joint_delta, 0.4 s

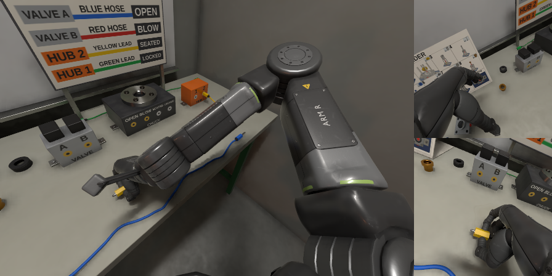R joints 120 32 -116 131 -132 57 -65, 425 -9 13, -4 31 -95, 99 14 0, 3, tips 17 33 106, 20 58 107, 7 44 63, -10 42 57, -21 41 51. L joints 124 81 -72 123 -85 88 -120, 414 302 240, 5 -31 -95, -99 -17 0, 96, tips 15 12 123, 21 -106 124, 4 -106 125, -13 -107 122, -28 -104 102. Torso joints 171. Base. Head -33 36. Camera 157 -46 434, 56 -44 -70, -54 -84 10

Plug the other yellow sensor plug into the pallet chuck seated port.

R546538511460583538499497t501505497i499494498m500501499r500501499l500501499 L500499500500500500500500 B500500500 E501500
